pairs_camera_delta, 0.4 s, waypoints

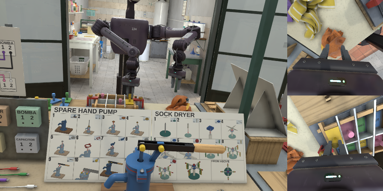R -90 -2 1550, -8 94 34, -98 -14 13, 20. L 217 -57 1600, -8 94 34, -70 -30 65, 38. Base. Camera 664, 8 -94 -34

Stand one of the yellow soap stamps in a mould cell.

R: position x=+0 y=+4 z=+2 rotation rx=-0.1 ry=+0.0 rz=+0.0 grip=-20 | L: position x=+0 y=+0 z=+0 | base forward=+0 left=+0 turn_left=+0.0
